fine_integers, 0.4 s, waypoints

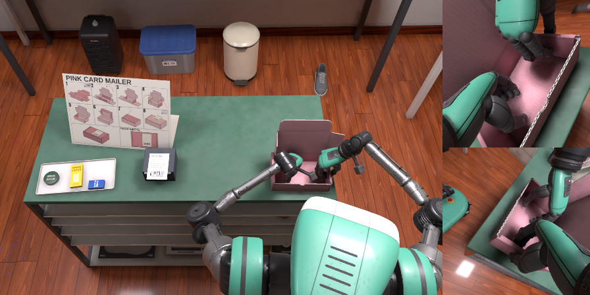R 527 -98 880, 0 -16 -99, -5 99 -16, 4, tips 15 38 123, 23 57 124, 6 57 123, -10 42 56, -22 41 51. L 525 39 860, -9 5 -99, -89 44 11, 42, tips 15 -19 124, 21 -74 125, 4 -76 125, -12 -76 121, -27 -78 109. Base. Camera -267 216 2237, 55 6 -83, 8 -100 -2
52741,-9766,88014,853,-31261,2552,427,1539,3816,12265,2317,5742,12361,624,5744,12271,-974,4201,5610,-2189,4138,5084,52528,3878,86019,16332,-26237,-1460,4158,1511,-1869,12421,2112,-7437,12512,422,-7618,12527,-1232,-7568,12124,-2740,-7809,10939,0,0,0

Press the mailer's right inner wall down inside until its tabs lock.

52815,-9646,86958,932,-31290,90,0,1753,6401,11044,2138,5116,12082,589,5192,12042,-1077,4375,5539,-2083,4025,5235,52171,4123,84654,16186,-26094,-1853,4393,1544,-1820,12465,2188,-7954,12599,423,-7510,12530,-1234,-7651,12121,-2748,-7822,10941,-36,86,3
